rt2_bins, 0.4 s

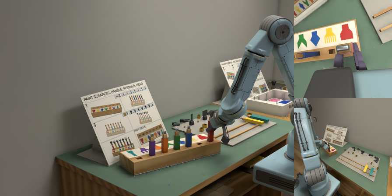R 385 234 962, 68 -19 -70, -27 -96 0, 21. Base. Camera -519 1579 1526, 66 -70 -26, -73 -69 0

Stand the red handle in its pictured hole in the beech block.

0 128 128 108 128 128 128 255 128 128 128
